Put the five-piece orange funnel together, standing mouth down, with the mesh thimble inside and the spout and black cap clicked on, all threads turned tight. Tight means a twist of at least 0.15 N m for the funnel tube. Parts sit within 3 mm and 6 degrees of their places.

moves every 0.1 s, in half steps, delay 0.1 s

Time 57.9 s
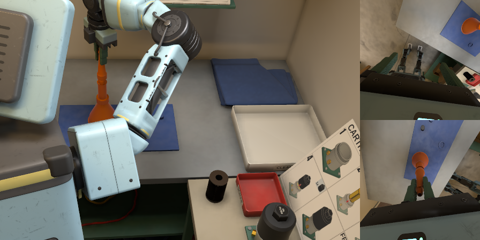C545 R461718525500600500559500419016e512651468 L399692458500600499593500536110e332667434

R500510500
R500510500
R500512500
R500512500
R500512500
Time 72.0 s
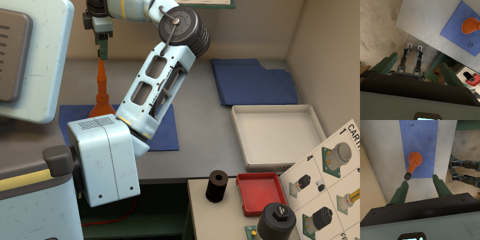C545 R463701513500600501530501405063e516643459 L399692458500600499593500536110e332667434

R512498413
R510498428
R506500458497500499500
hold
hold
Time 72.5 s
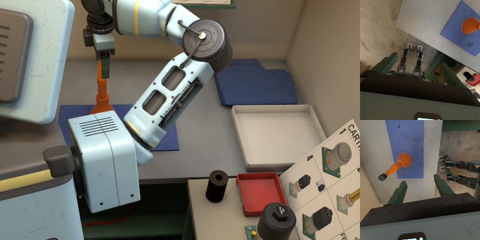C545 R465700495500600501530501405070e527643449 L399692458500600499593500536110e332667434

hold
hold
hold
hold
hold
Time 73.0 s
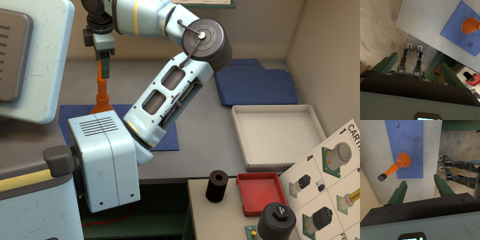C545 R465700495500600500530500405070e527643449 L399692458500600499593500536110e332667434

hold
hold
hold
hold
hold
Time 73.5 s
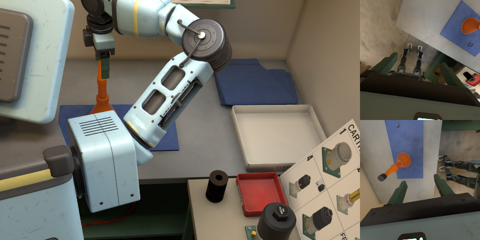C545 R465700495500600500530500405070e527643449 L399692458500600499593500536110e332667434

done
